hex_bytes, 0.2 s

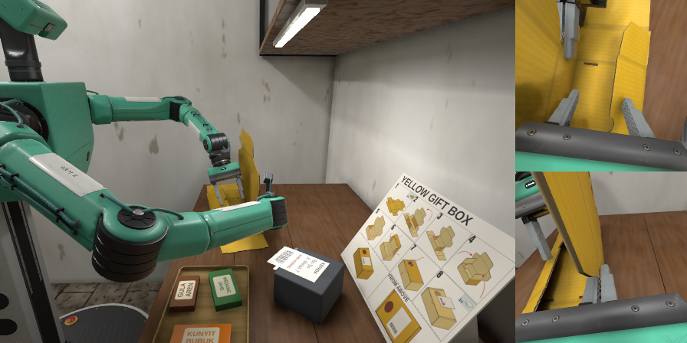R -4 400 857, -22 34 91, 97 -5 25, 2. L -90 399 912, 28 86 -43, -95 19 -24, 66. Base. Camera 1277, 0 31 95, 100 0 0

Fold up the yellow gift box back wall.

8047FC800800800800FFF7C17E18798008008006A1800800800
